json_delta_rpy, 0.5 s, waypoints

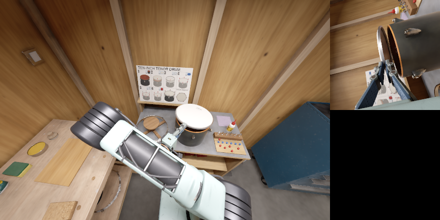R 421 71 247, 85 -53 -3, -3 1 -100, 7. Base. Camera 1 144 808, 70 7 -71, 11 -99 0

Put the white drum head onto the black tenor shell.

{"arm": {"position": {"x": -1.8, "y": -0.6, "z": -9.2}, "rotation": {"roll": -1.2, "pitch": -2.5, "yaw": 0.1}, "grip": 0.00}}
